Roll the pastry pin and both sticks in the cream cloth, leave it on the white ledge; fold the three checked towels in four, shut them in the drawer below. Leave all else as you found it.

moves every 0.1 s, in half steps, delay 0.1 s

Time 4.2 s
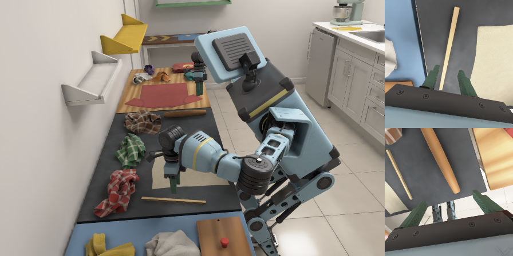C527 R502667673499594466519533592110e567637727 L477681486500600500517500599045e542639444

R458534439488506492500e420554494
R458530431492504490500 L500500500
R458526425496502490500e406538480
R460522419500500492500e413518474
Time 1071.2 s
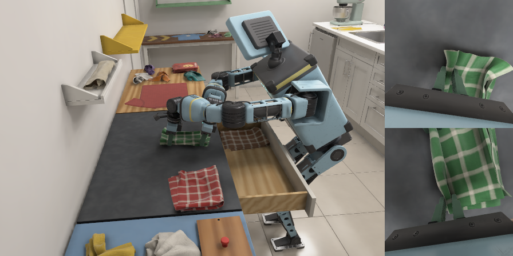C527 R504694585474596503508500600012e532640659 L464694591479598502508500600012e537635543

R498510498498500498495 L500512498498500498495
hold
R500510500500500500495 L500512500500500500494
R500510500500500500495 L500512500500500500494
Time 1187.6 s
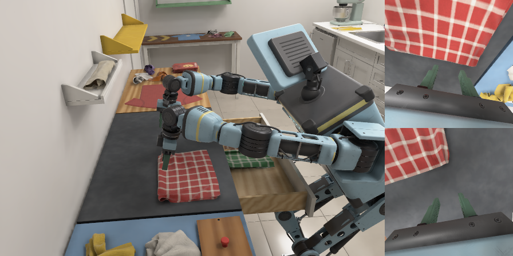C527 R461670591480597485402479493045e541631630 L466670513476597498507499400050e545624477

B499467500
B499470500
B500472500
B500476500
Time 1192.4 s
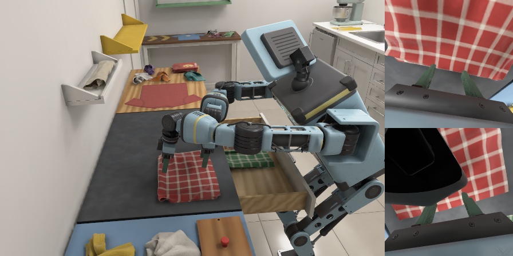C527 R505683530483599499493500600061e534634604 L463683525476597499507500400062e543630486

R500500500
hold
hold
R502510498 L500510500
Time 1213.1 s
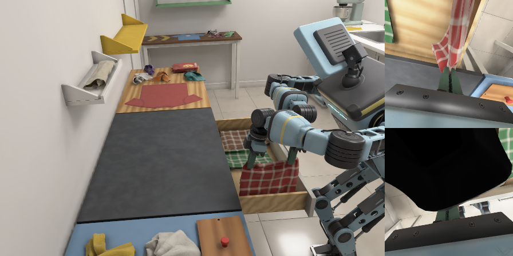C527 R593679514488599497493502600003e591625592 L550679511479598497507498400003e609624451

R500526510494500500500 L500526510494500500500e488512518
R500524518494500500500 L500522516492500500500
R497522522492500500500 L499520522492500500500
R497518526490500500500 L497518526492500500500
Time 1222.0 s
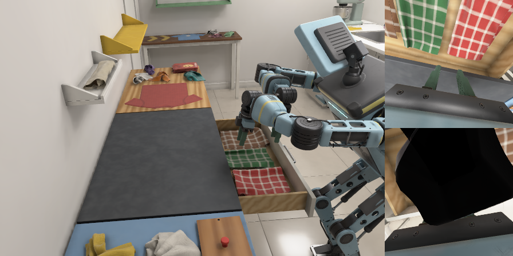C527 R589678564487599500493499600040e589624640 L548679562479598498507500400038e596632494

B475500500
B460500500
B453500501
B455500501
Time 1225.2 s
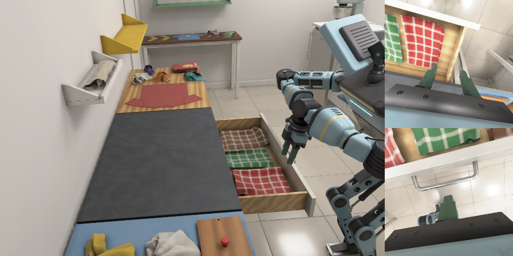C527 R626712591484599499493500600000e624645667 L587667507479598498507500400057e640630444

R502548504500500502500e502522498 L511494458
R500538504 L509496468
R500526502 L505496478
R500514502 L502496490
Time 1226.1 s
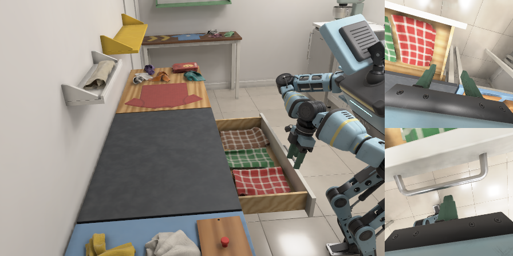C527 R626721592483599499493500600000e624650666 L588666499479598498507500400060e645630439

R494500500
R490500500500500502500
R486500500
R482498500
R476498499500498502500
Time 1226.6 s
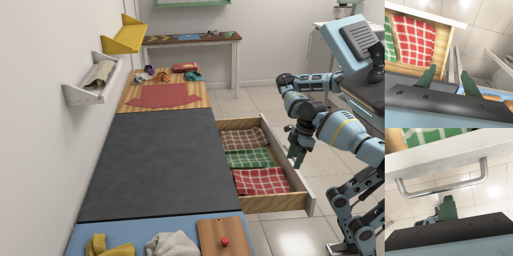C527 R624721592482598499493500600000e624649667 L588666499479598498507500400060e645630439

R474500497
R474500497500500502500
R472498497500500504500
R462498497500500506500
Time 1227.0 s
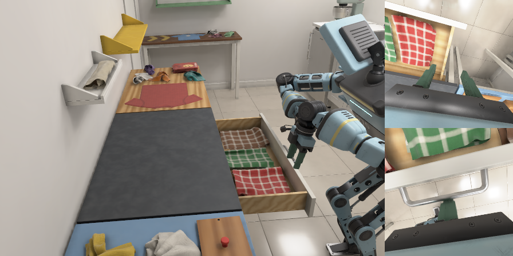C527 R619721591481598499493500600000e624649666 L589666499479598498507500400060e645630439

R458498497500500506500
R454498497500500508500e496492498
R452498497500500508500e494488494
R448498497500500506500
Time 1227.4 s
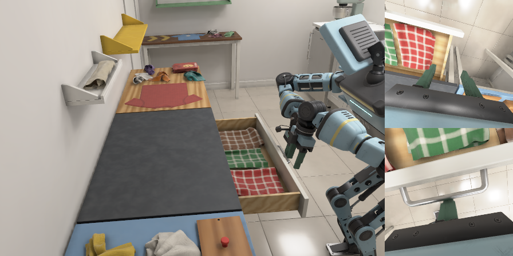C527 R610721591477597498492500600000e623647665 L589666499479598498507500400060e644630439

R444498497500500506500
R440498497500502508500
R438498496500500508500
R438498496500500508500
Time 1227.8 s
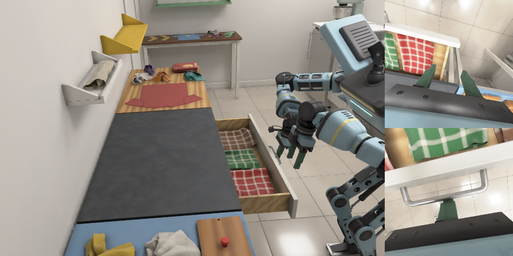C527 R598721590473596498493500600000e622647664 L589666499479598498507500400060e645630439

R438496496500500508500e492492490
R438496496500500508500e490490486
R438496496500500508500e492494488
R440496497498500506500e492498486
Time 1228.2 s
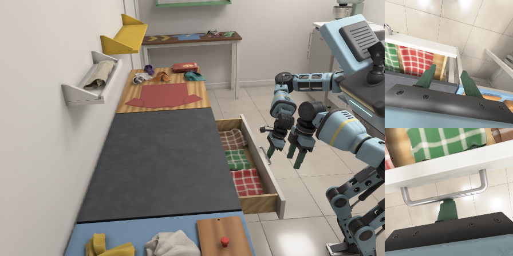C527 R586721589468595498492499600000e620646661 L589666499479598498507500400060e644630439

R442496497498500506500 Le502494498
R444496497500500508500
R448496497500500508500
R450496497500500508500
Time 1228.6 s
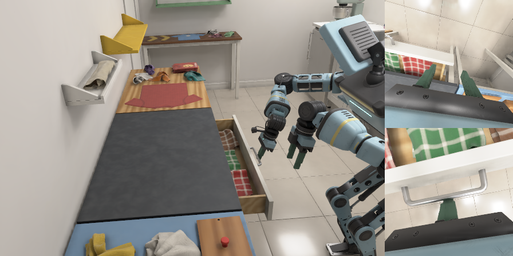C527 R574721588464593497492500600000e619647658 L588666499479598498507500400060e645629439

R454496497500500508500
R456496497500500506500
R456496497500502506500e494496484
R456496497500500506500e494494484
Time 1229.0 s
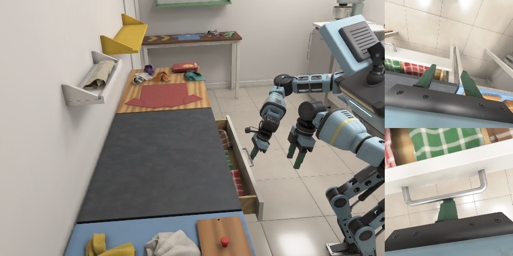C527 R564721588461592497492500600000e617647654 L589666499479598498507500400060e645629439

R458496497500500506500e494498486
R462496497500500506500e494502486
R468496497500500506500e496502488
R474496499498500506500e498502494
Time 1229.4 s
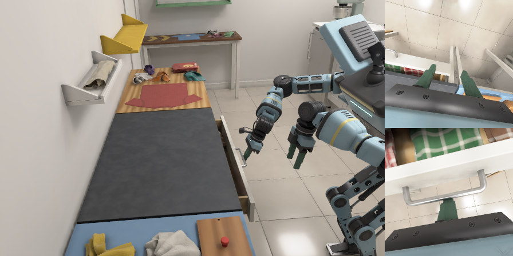C527 R556721587457590497493499600000e616647651 L588666499480598498507500400060e645629439

R480496500500500506500e498500496
R488496500
hold
L500500500
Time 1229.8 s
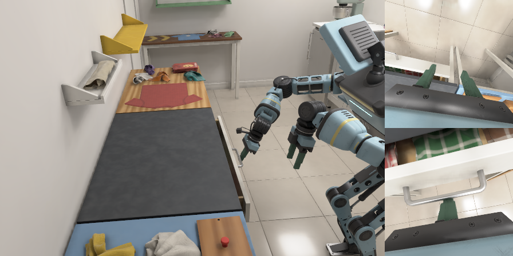C527 R553721587455589497493499600000e616648650 L588666499479598498507500400060e645629439

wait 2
R494496500
R488496500
R486496500
R486496500
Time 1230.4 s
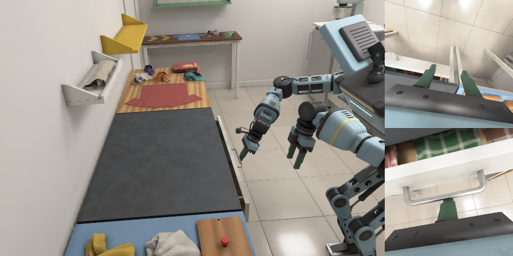C527 R552721587455589497493499600000e616648649 L588666499479598498507500400060e645629439

R488496500498500502500
R488496500
R488496500
R486496500
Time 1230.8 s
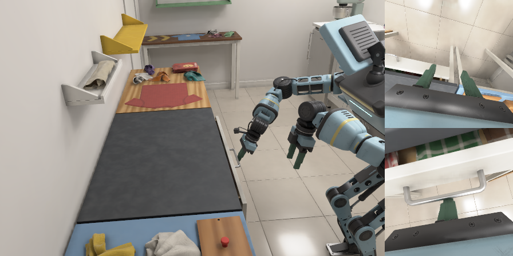C527 R549721587455589496493500600000e615648648 L588666499479598498507500400060e645629439

R486496500
R488496500
R488496500
R488496500
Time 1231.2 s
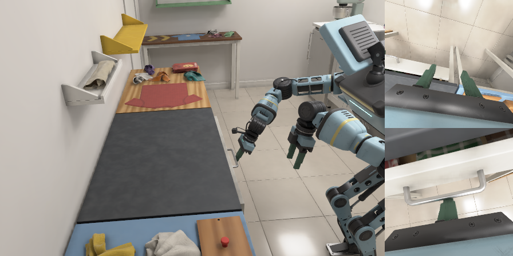C527 R547721586455589496493500600000e615648647 L588666499479598498507500400060e645629439

R486496500
R486496498
R488496500
R488496500
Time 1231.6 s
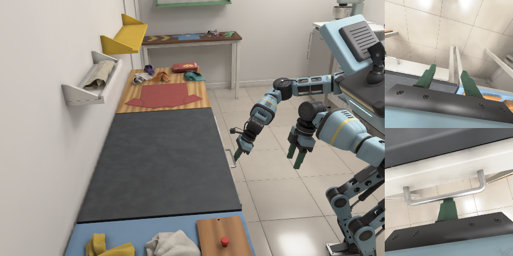C527 R544721586455589496493500600000e615649645 L588666499479598498507500400060e645629439

R486496500
R486496498
R488496498
R488496498
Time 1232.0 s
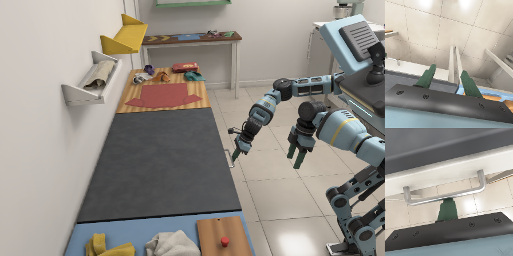C527 R542721586455589497493500600000e614649644 L588666499479598498507500400060e645629439

R488496500
R488496500
R500498500
hold
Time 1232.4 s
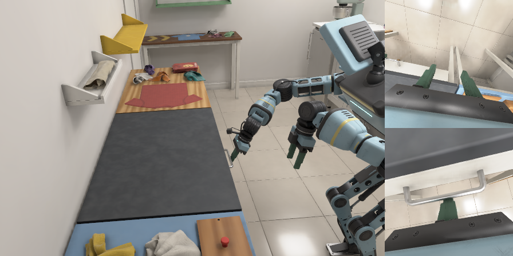C527 R541721586455589497493500600000e614650643 L589666499479598498507500400060e645629439

hold
R500498500500500500500
hold
hold
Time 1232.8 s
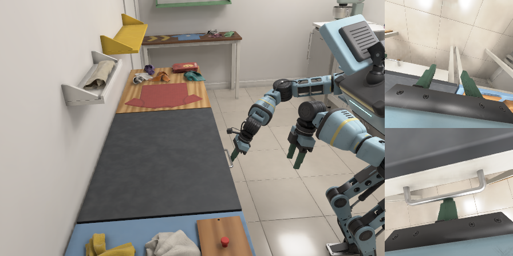C527 R541721586455589496493500600000e614649643 L588666499479598498507500400060e645629439

R508494500500500500510
R520492502500500500509
R530494507
R536494509500502498503
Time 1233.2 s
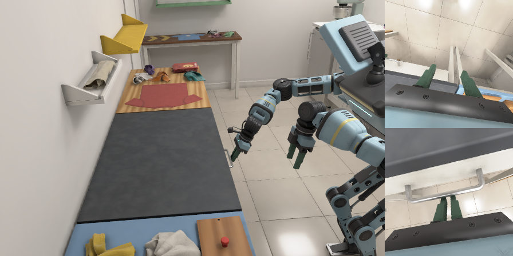C527 R545719587455589496493500600008e615649646 L588666499479598498507500400060e645629439

R538490509
R536486509500500496510
R536482511500500494500
R536476513500500492508e507478526
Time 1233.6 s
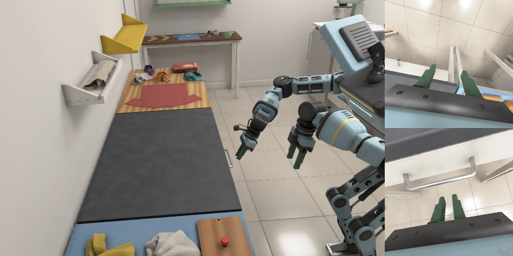C527 R553716589457590497493501600019e617647653 L588666499479598498507500400060e645629439

R536466517502500492500e507472526
R536458519502500492507e511472532
R537456521500500490500e511474530
R535452523500500490508e515472534
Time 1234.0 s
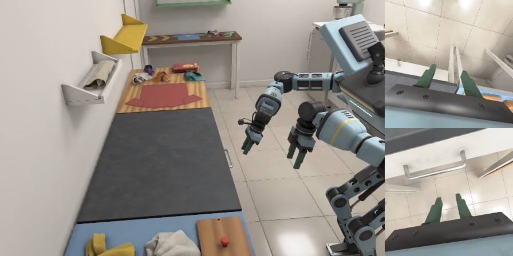C527 R560709592462592497493500600034e619641659 L588666499480598499507500400060e645629439

R533448523500500492500e513470528
R533448523500500492506
R531450521500500492500
R529450521502500492506
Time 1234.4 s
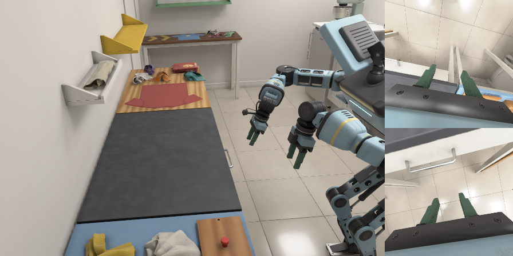C527 R568697597467594497493500600048e623634666 L588666499479598499507500400060e645629439

R529446523502502492500
R529442527500502492505
R527442527500500494500
R525442527500500494506e519468522
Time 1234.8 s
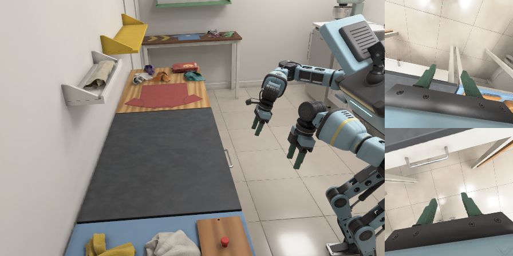C527 R574685603472596498493500600059e627629672 L588666499479598499507500400060e645629439

R523444523500500492500
R521450521500500492505
R518462518500500494500
R512472512500500494500
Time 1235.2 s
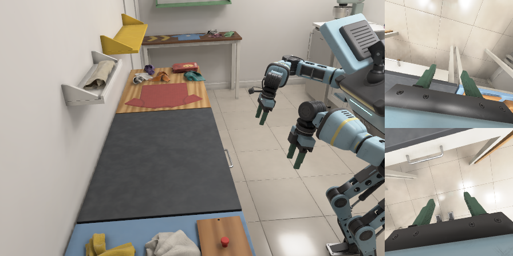C527 R580673608477597498493500600070e630624676 L588666499480598499507500400060e645629439

R506486506
hold
hold
R500500500
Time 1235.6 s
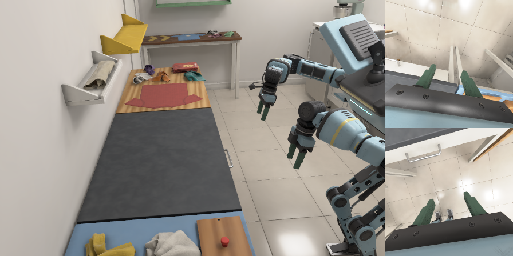C527 R581671609479598498493500600070e631623676 L588666499479598498507500400060e645629439

hold
hold
hold
hold
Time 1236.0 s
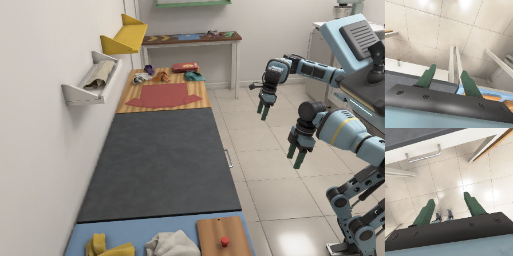C527 R581671609479598498493500600070e631623676 L588666499479598498507500400060e645629439

hold
hold
hold
hold
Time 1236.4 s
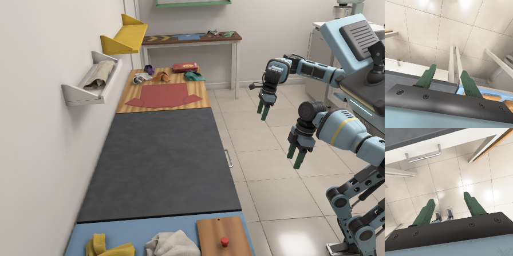C527 R581671609479598498493500600070e631623676 L588666499479598498507500400060e645629439

done
